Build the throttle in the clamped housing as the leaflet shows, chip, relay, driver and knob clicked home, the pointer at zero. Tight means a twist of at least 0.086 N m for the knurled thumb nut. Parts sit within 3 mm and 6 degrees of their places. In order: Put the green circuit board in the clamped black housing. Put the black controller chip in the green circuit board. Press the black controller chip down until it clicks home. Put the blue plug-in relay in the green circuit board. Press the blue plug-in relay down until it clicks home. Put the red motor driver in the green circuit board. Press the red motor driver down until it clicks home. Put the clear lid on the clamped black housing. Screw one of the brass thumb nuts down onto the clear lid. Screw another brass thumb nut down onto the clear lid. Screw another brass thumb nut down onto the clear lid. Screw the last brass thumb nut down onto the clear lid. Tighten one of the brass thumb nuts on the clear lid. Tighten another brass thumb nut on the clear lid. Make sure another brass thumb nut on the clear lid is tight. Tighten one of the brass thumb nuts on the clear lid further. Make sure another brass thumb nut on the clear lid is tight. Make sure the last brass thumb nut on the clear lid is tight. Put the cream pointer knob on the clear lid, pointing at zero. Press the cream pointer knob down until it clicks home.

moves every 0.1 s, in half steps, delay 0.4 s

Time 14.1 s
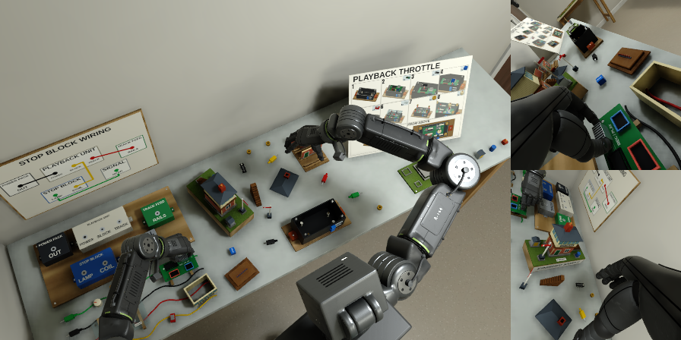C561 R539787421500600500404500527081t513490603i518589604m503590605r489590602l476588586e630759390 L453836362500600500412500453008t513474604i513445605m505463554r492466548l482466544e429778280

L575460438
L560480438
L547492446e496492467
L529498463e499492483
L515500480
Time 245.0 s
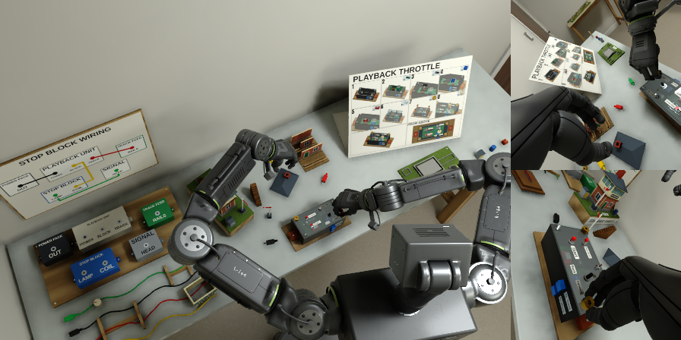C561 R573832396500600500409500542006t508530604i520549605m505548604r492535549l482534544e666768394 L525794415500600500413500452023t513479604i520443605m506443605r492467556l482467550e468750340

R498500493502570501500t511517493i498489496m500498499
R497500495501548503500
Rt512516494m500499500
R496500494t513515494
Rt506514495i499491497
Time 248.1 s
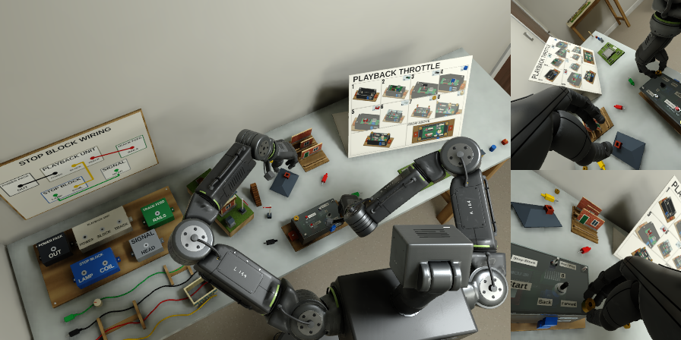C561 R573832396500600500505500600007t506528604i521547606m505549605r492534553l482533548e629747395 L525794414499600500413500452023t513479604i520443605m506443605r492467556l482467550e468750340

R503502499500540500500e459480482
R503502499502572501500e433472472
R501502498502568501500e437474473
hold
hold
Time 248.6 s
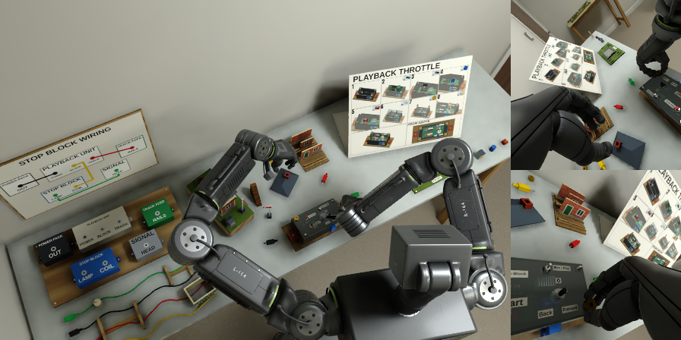C561 R573832395501600500526500597009t508526605i520548606m505549605r492534554l483533549e624745394 L525794414500600500413500452023t513479604i520443605m506443605r492467556l482467550e468750340

hold
hold
hold
R502502501500530500500e480496491
R504502501500554500500e466494482
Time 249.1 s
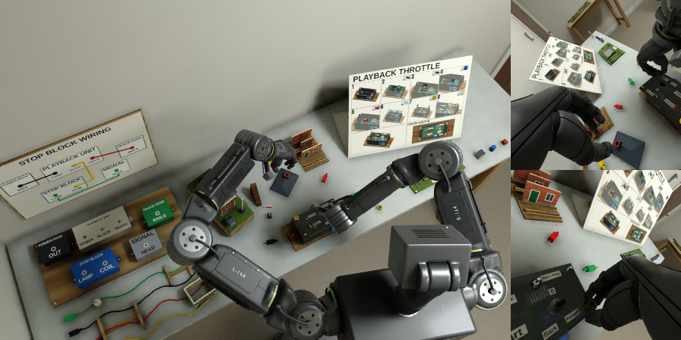C561 R573832395500600500557500582009t507527605i520548606m505549605r492534554l483533549e615741390 L524794414500600500413500452023t513479604i520443605m506443605r492467556l482467550e468750340

R502502501502552501500
hold
hold
R504502499
hold
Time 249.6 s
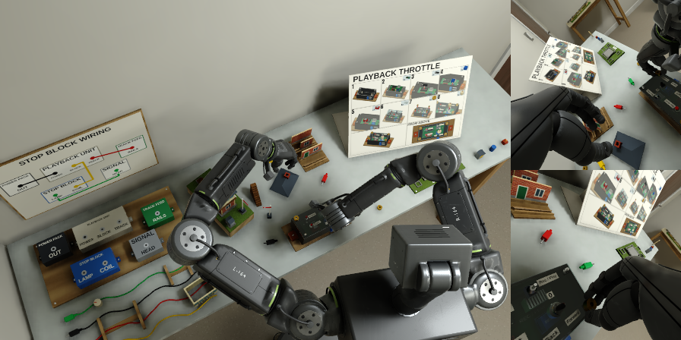C561 R573832395500600499563500577009t507527605i520548606m505549605r492534554l483533549e612740388 L525794414500600500413500452023t513479604i520443605m506443605r492467556l482467550e468750340

hold
R503500499500500500500
hold
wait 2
R503498499
hold
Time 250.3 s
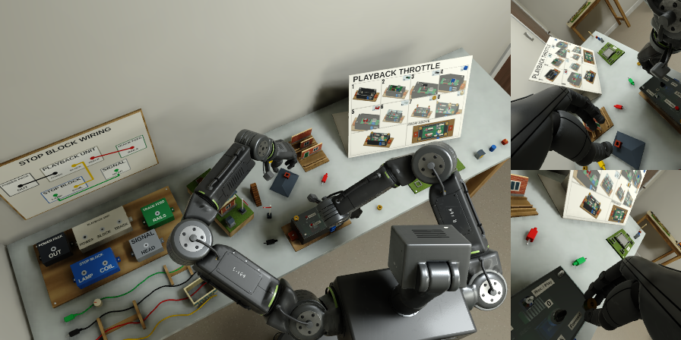C561 R573832395500600500576500565009t508527605i520548606m505550605r492534554l483533549e610740387 L524794414500600500413500452023t513479604i520443605m506443605r492467556l482467550e468750340

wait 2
Rt502502500
Rt500501500i500499500m501500500
Rt500499500i500501500m500501500
Rt500499500i500502500m500502500
Rt500498500i500503500m499502500
Rt500497500i500503500m500503500
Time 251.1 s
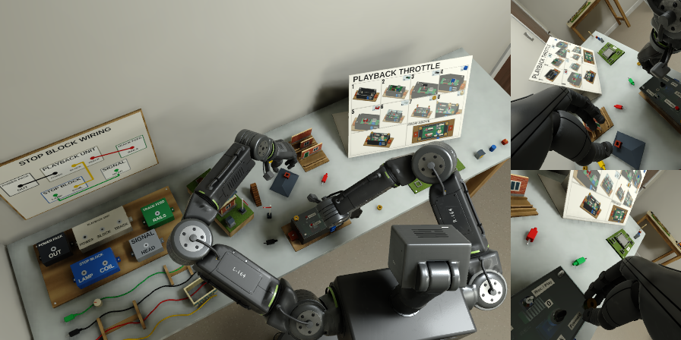C561 R573832395500600500576500565010t510527605i520548606m505550605r492534554l483533549e610739387 L524794415500600500413500452023t513479604i520443605m506443605r492467556l482467550e468750340

Rt501495500i500507500m500506500
Rt502496500i500507500r500500501l500500501
hold
Rt502500499i500502499
hold
hold
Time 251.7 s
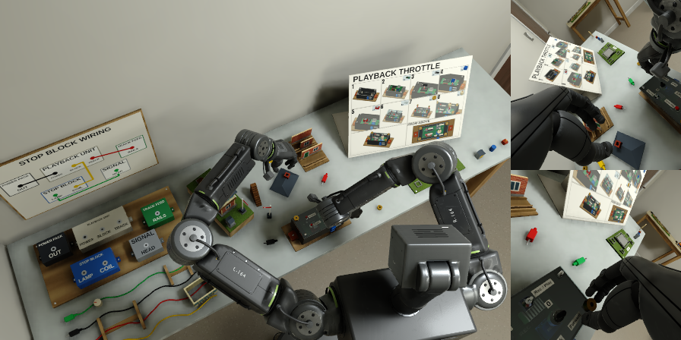C561 R573832395500600500576500564018t509523605i520553606m505554605r492534554l483533549e610739387 L525794415500600500413500452023t513479604i520443605m506443605r492467556l482467550e468750340

Rt501500500r500500501
hold
R503500499500494500500
R501498498500470500500i500499500e515502507
R501498496500440500500e535506516
R501498496499408502500
R503498497499386502500e556474504
R503498497502376501500
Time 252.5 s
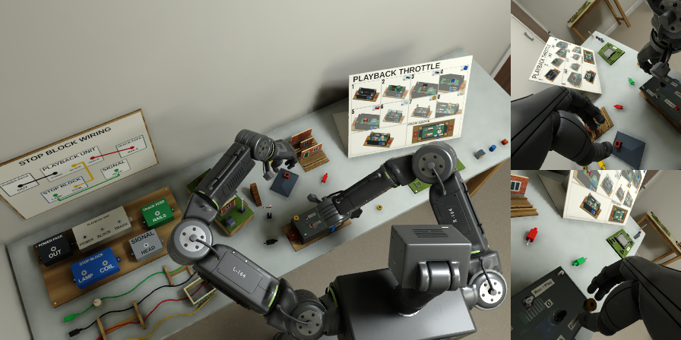C561 R573832395500600500576500565024t512521604i520558605m505557605r492534556l482533550e610739387 L524794415500600500413500452023t513479604i520443605m506443605r492467556l482467550e468750340

R504498495500372500500e597498519
R504498495500370500500e627526531
R503500499500374500500
R504502501501386503500
R502504501501404503500t500503500i500498500m500496500e595526506
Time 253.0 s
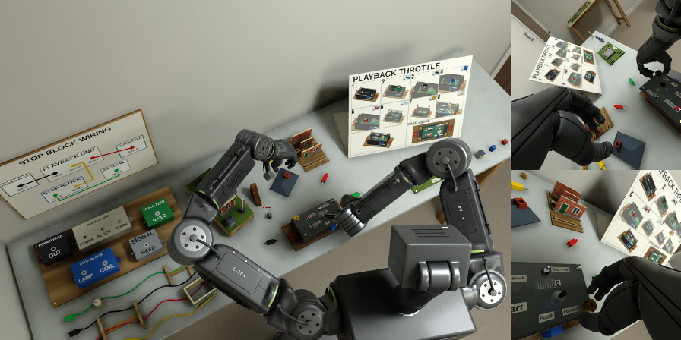C561 R572832395500600500522500598023t513521604i520557605m505557605r492534556l482533550e619737389 L525794415500600500413500452023t513479604i520443605m506443605r492467556l482467550e468750340

R502502501501438503500t500505500i500496500m500495500
Rt500505500m500495500
R502500501500490500500t500504500i500496500m501495500
Rt500499500i500496500
Rt500501500i500500501m501500500
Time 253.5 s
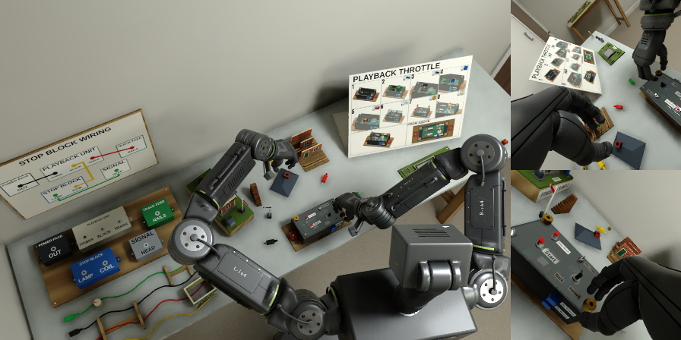C561 R572832395501600500445501583023t513521604i520557605m505557605r492534556l482533550e643740392 L525794415500600500413500452023t513479604i520443605m506443605r492467556l482467550e468750340

Rt501514495i499496498m499495497r500500499l500500499
Rt503531486i498488495m499488493r500500497l500500498
Rt506542473i497481490m498482488
Rt507542471i496481490m499482489r500500498l500500498
Ri497480489m498482489r500500498l500500498
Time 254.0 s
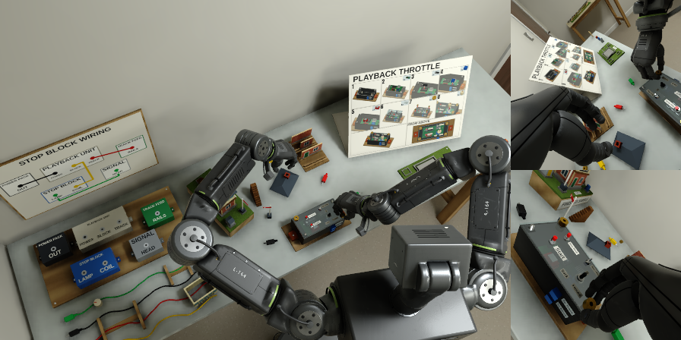C561 R572832395500600500429500571013t513524605i520551605m506549605r492534556l482533550e647742392 L525794414500600500413500452023t513479604i520443605m506443605r492467556l482467550e468750340

Ri498479489m499483490r500500498
Rt507538475i496483492m499484491r499500498l501501498
Rt506534480i497485493m500486492r499500498
Rt504531484i498487495m500488494r500500498l500500498
Rt503527487i497490496m500491495r500501498l500500498
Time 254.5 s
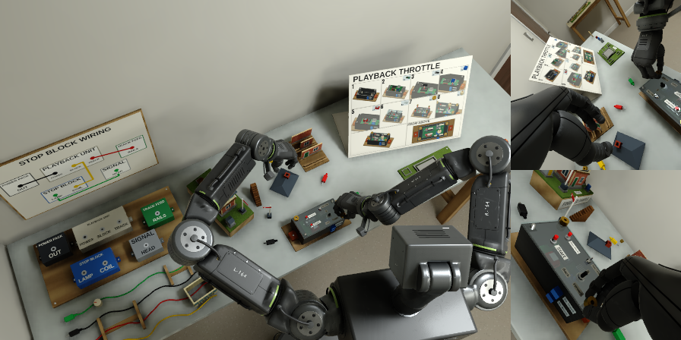C561 R573833395500600500429500571005t512530603i520548604m504546603r492534552l482533547e647742393 L525794414500600500413500452023t513479604i520443605m506443605r492467556l482467550e468750340

Rt502521491i496494497m501494497r500501498
R497500501500518500500t501516494i498496498m500496498r500501498
R499500502500544500500t500515495m499497499l500501499
R499500502500566500500t501518493m499495498r500501499
R499500502500578500500t502523491i498492498m500493497
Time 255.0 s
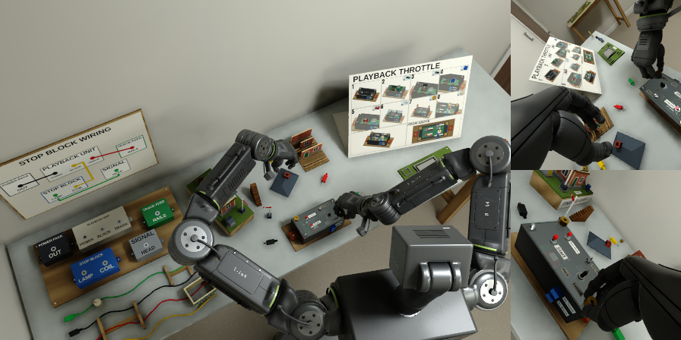C561 R573833395500600500429500571005t513529604i521548604m505546603r492534549l482534544e647742393 L525794414500600500413500452023t513479604i520443605m506443605r492467556l482467550e468750340

R499500502502566501500t503526489i498491497m500491496
R500500500502542501500t504530485i498489495m499489494
R502500501t505529486i498491496m499490495
Rt506526488i498493497m500491495
hold
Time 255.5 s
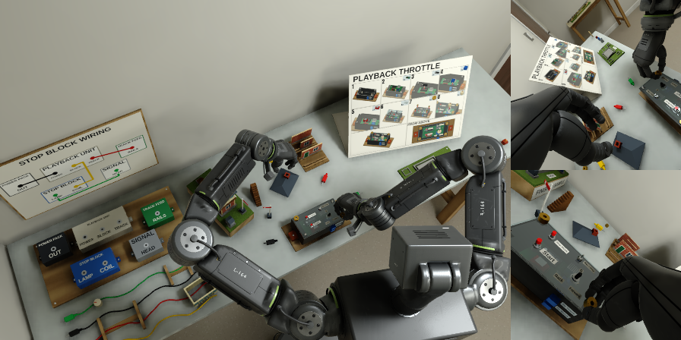C561 R573833395501600499454501589007t512528604i520548604m505547604r492536547l482535543e641744394 L525794414500600500413500452023t513479604i520443605m506443605r492467556l482467550e468750340

Rt505524489m500492496
R501500503500510500500t504522491i498493498m500493497e488494498
R501500503500544500500e460498500
R501500503500572500500t504521492i499494498m500494497e429488492
R502500501502564501500t504520492
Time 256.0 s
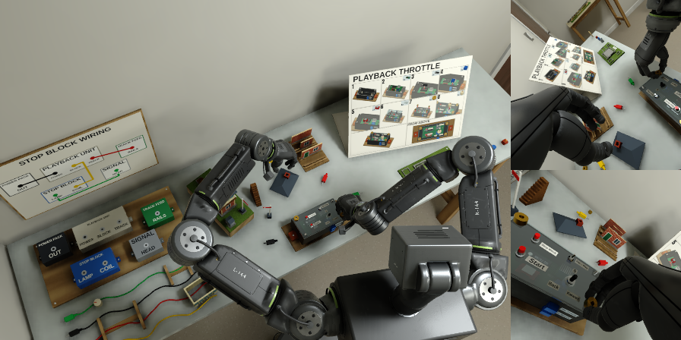C561 R573833395500600500470500595006t512528604i520548604m505547604r492536547l482535543e638745395 L525794414500600500413500452023t513479604i520443605m506443605r492467556l482467550e468750340

Rt505518493i499495497m500495497
Rt506517494i499496498
R502500501500506500500t507517494
Rt508523490i498492497m499491495
Rt508527487i498490496m499489494
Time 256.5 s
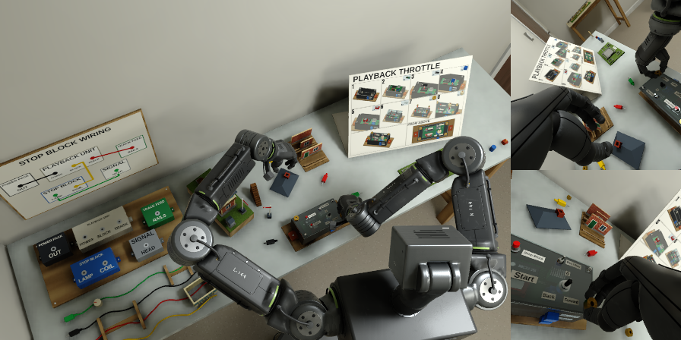C561 R572833395500600499499501600007t510528604i520548604m505548604r492536547l482535543e629744394 L524794414500600500413500452023t513479604i520443605m506443605r492467556l482467550e468750340

Rt508530485i498488495m499488494
R502500501500524500500t509532483i498487494m499487493e467480485
R501500503500562500500e430464469
R499498502500570500500t509531484m500491495e426466467
R497498501502552501500t509528487i497489496m499494497
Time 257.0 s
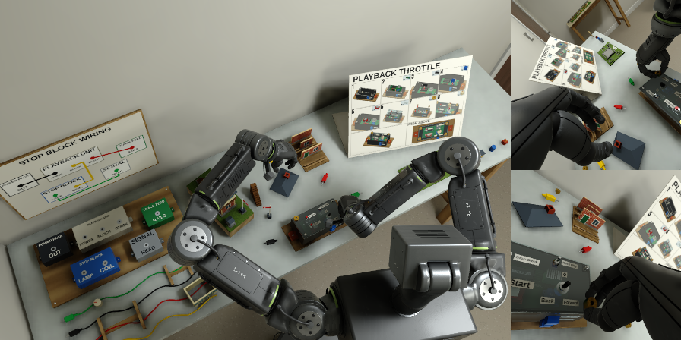C561 R573833395500600500505500600007t510528604i519548604m505547603r492536547l482535543e628744394 L525794414500600500413500452023t513479604i520443605m506443605r492467556l482467550e468750340

Rt510525488i497491496
Rt511522490i497493497m498494497
Rt512519493i498494498m500496498
Rt512513496i499496499m500499500
R503500499500500500500t513516494i499494498m500497499
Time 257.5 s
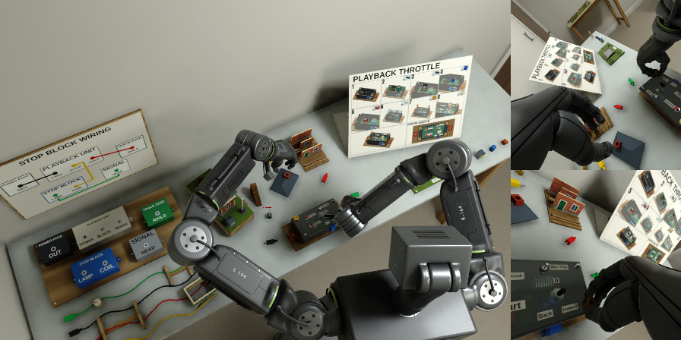C561 R573833395500600499533501594004t509530603i521548604m506545603r492536547l482535543e618739389 L525794414500600500413500452023t513479604i520443605m506443605r492467556l482467550e468750340

Ri499494498
hold
hold
R499500502t510513496i499495498m500497499 L500512513500492500500t500503500i500497500m500497500
R499496504t504505499i499498500m500499500 L498524531500482500500
R499480504t500499500i500501500m500501500 L496542551500466500500
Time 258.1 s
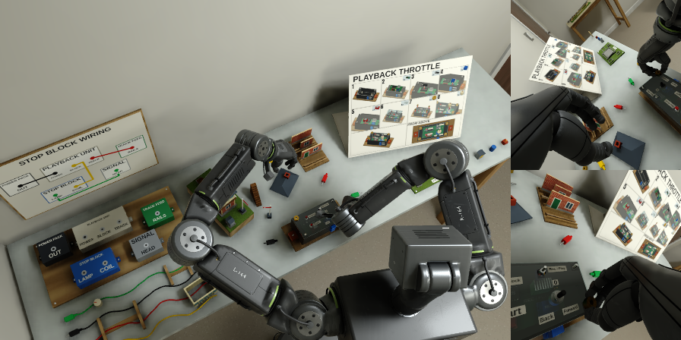C561 R573833395500600500539500592006t509529604i520549604m504546604r492536547l482535543e617738389 L525794414500600500413500452023t513479604i520443605m506443605r492467556l482467550e468750340

R499460504t500499500m500501500e506464481 L494552563500454500500
R499438502t501499500i500502500m500502500e505434459 L492560571500442500500
R503424499t501498500i500503500m500503500e505418445 L490562575502434501500
R504422495t502494500i500507500m500508500r500498502l500499501e512430449 L491562573502430501500e535496547
R504432495t502495500m501508501r500498505l500498505e520450464 L493560572502428501500e536510552
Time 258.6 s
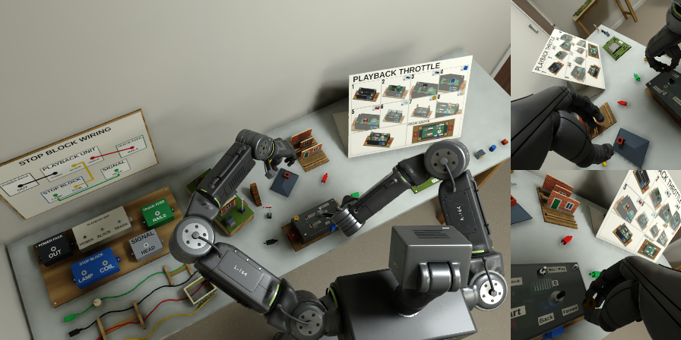C561 R573832395500600499538500592009t509527604i520550605m504547604r492536547l482535543e617738389 L524797419500600500417500444029t513481604i520440605m506440605r492467556l482467550e469750342

R503454499t502497500m501506501r500499504l500499503 L495558572502428501500e535522554
Ri500502501 L493558573502428501500e540526557
Rm500502501r500500502l500500501 L493558573504426501500e545534561
Rt501499500 L493560573504426501500
Rm500501500r500500502 L494562576504426501500
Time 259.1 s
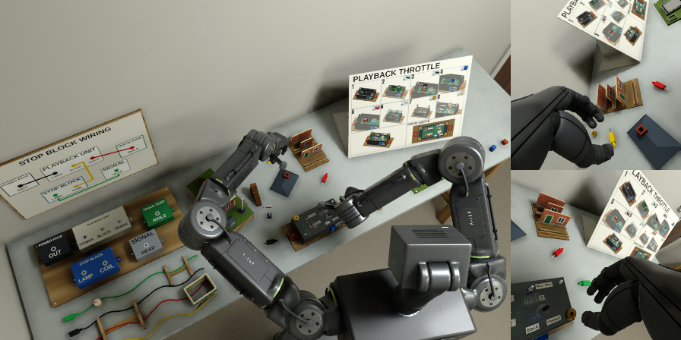C561 R573818395500600500539500592020t511522604i520556605m505554604r492534549l482534544e620724380 L522810434500600499451499413029t513482604i520440605m506440605r492467556l482467550e475750351

Rr500500502l500500501 L493562578504428501500
Rl500500501 L492560575502434501500
Rr500500502l500500501 L494556570502444501500
Rl501500502 L494548557502456501500
L496538543504468501500
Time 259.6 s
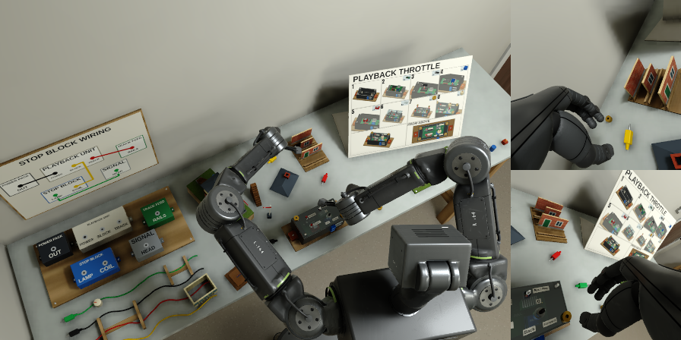C561 R572815396500600500539500592024t512521604i520558606m505558605r492534553l482533547e621723379 L520823450500600499501499400029t513482604i520440605m506440605r492467556l482467550e485756364

L498522527
L500510513501490503500
hold
hold
L501500496
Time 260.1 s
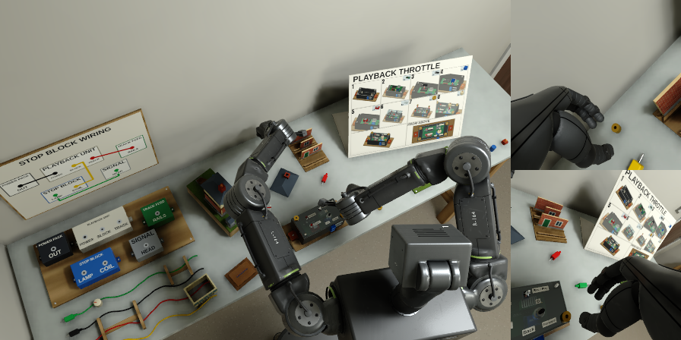C561 R573815396500600500539500592024t512521604i520558606m505558605r492534556l482533549e621723379 L518835464501600499539499408029t513482604i520440605m506440605r492467556l482467550e500766375

hold
hold
hold
hold
L501496498
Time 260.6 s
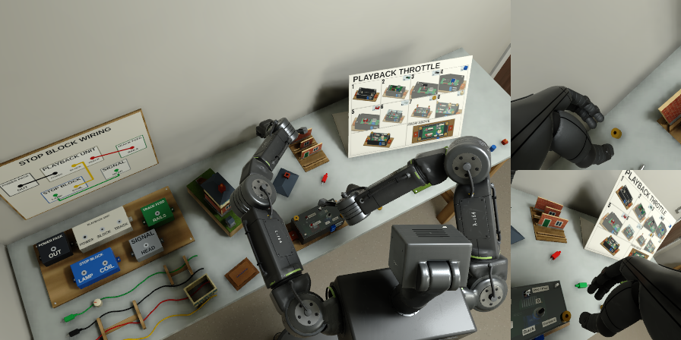C561 R573815396500600500539500592024t512521604i520558606m505558605r492534556l482533550e621723379 L518836466500600500543500410029t513482604i520440605m506440605r492467556l482467550e503768377

R503500499
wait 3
L498512508t500499500i500501500m500501500
L496528518t501487498i499506499m499505499r500499499l500500499
L496546520501502498500t500498500i500502500m500501500r500499500l501500500
L496554518503502499500t500492498i499504499m500503499
L499550510t502478492i498512497m500511496r500500498l500499498
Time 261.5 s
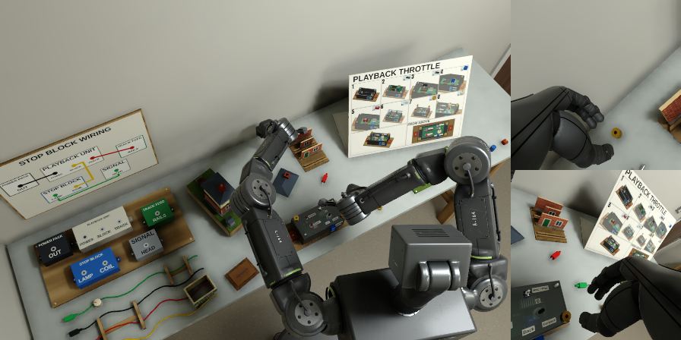C561 R573815396500600500539500592024t512521604i520558606m505558605r492534556l482533550e621723379 L518836466500600500543500410029t513482604i520440605m506440605r492467556l482467550e503768377

L499540502t500497500i500501500m500501500r500501500l500500499
L501524498t501490497i500506499m500505499r500500499l500500499
Lt499515504i501493502m500494503r500500501l500500501
Lt498518505m500496502l500500501
Lt498522506
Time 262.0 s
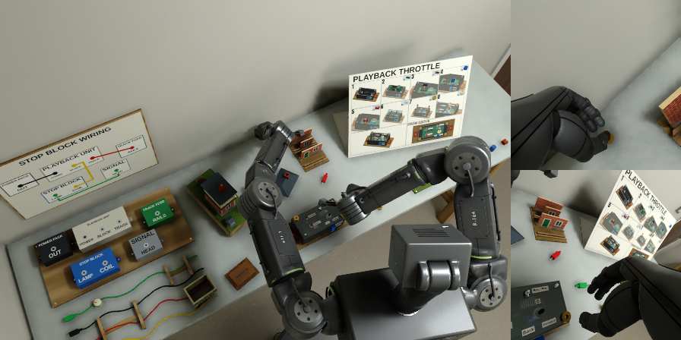C561 R573815396500600500539500592024t512521604i520558606m505558605r492534556l482533550e621723379 L517846470501600500542500409002t514464600i519450603m505449602r492466554l482467549e508777379

Lt497522504
Lt496517502
Lt496518502
hold
L500508494t496517503
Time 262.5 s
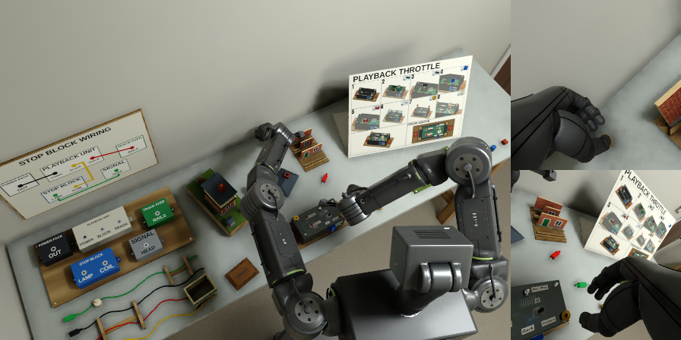C561 R573815395500600500539500592024t512521604i520558606m505558605r492534556l482533550e621723379 L517847470501600501542501409016t515472603i520443605m505444605r492466555l482467550e509779379

L499496496t497509502
L499470496499500502500t501493500
L503452490t502489499
L505446485t502491499
L509452480
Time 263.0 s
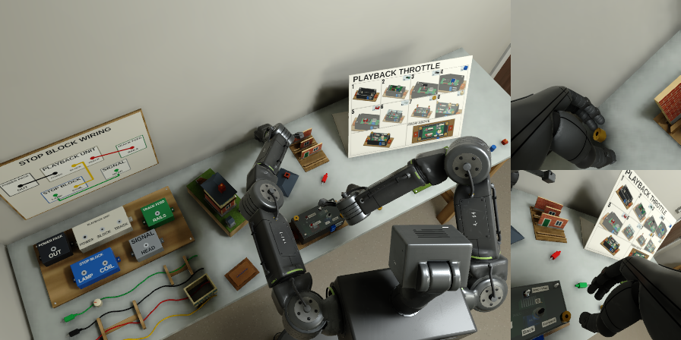C561 R573815396500600500539500592024t512521604i520558606m505558605r492534556l482533550e621723379 L517849470500600500542500409033t511489606i520443605m505444605r492466555l482467550e509779379

L509462478498498499500
L508476482
hold
hold
hold
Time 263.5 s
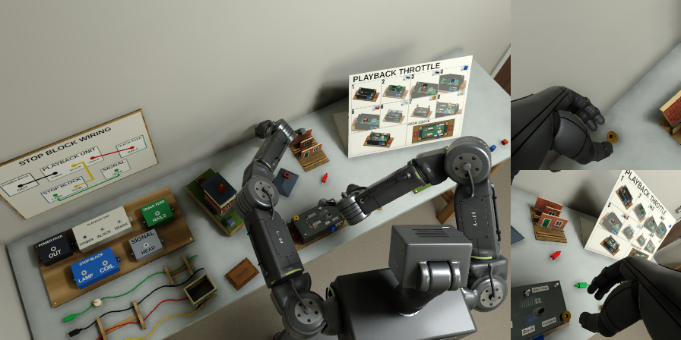C561 R573815396500600500539500592024t512521604i520558606m505558605r492534556l482533550e621723379 L517840468500600500542500409023t513479605i520443605m505444605r492466555l482467550e505773378

hold
L498512506
L493526515502502501500
L492540516
L494546513e532536512
L498544508e527534507
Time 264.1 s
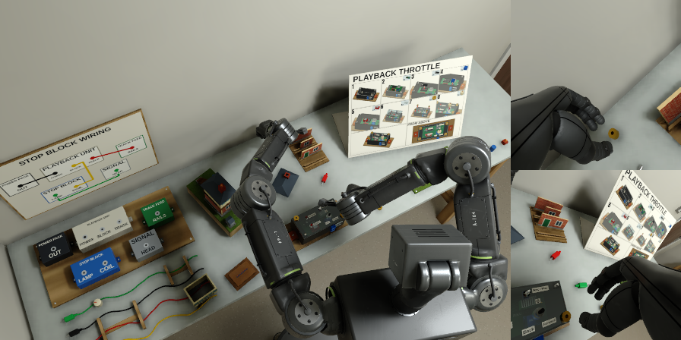C561 R573815396500600500539500592024t512521604i520558606m505558605r492534556l482533550e621723379 L518838467500600499543499410022t513478605i520443605m505444605r492466555l482467550e503771377

L499534502
L501520498
hold
L501502496
hold
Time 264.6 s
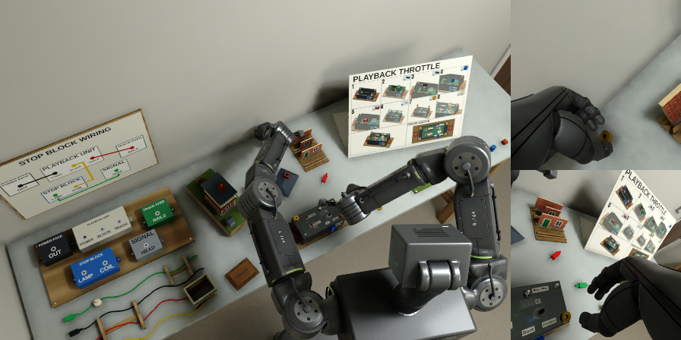C561 R573815396500600500539500592024t512521604i520558606m505558605r492534556l482533550e621723379 L517846470500600500542500409022t513478605i520443605m505444605r492466555l482467550e508777379

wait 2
Lt500494500i500505500m500505500
hold
Lt500494500i500505500m500505500
Lt500494500i500505500m500505500
Lt500494500i500505500m500505500
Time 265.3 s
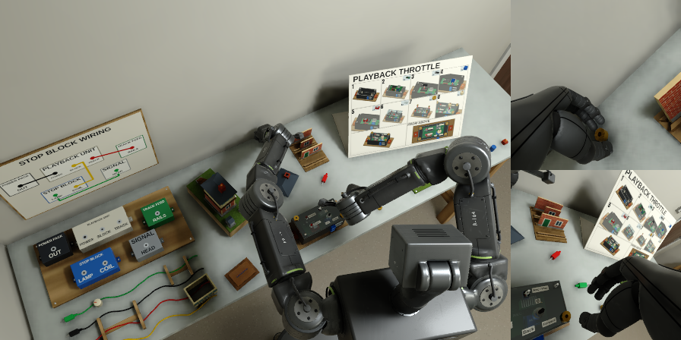C561 R573815396500600500539500592024t512521604i520558606m505558605r492534556l482533550e621723379 L517849470500600500542500409022t513478605i520443605m505444605r492466555l482467550e509779379

Lt500499499i500506500m500500499
Lt500494498i500502499m500502498
Lt500489497i499503499m500505498r500500499l500500499
Lt501487496i499503498r500500497l500500498
Lm499506498l501500498
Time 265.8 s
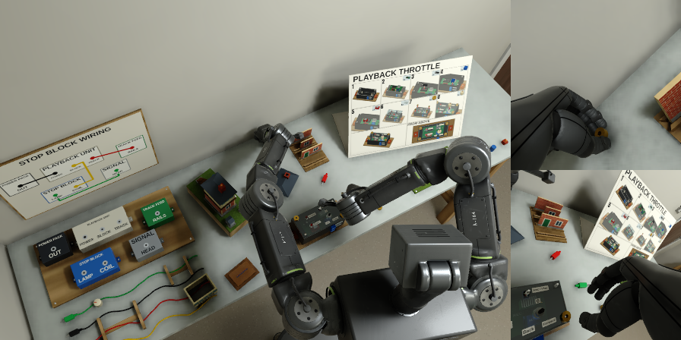C561 R573815396500600500539500592024t512521604i520558606m505558605r492534556l482533550e621723379 L517848470500600500542500409011t513473605i520450606m505449606r492466555l482467550e509779379

Lt501489497r500500498l501500498
Lt501490497i499505498r500500498l501500498
Lr500500498l500500498
hold
Lt501489497r500500498l500500498
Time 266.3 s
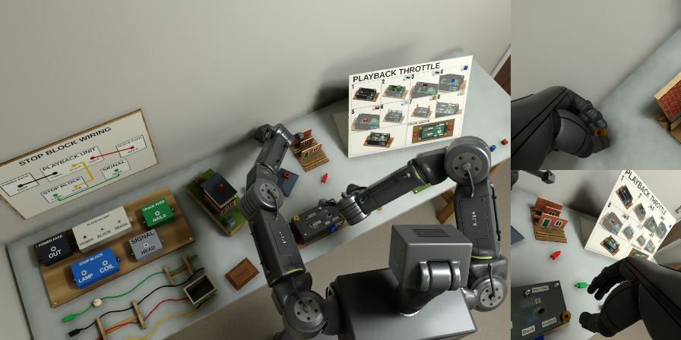C561 R573815396500600500539500592024t512521604i520558606m505558605r492534556l482533550e621723379 L517849470500600500542500409008t513471605i520451605m505449606r492466553l482467548e509779379

Lr500500498
R504498499 L501494496m500507497r500500498l500499498
R518498508500496500500 L504478495t501488496r500499498
R536498520500490500500 L507458492i499506498
R558498534500480500500 L521444475500496500500l500499499
R577496546502470501500 L539438452500492500500r499499499
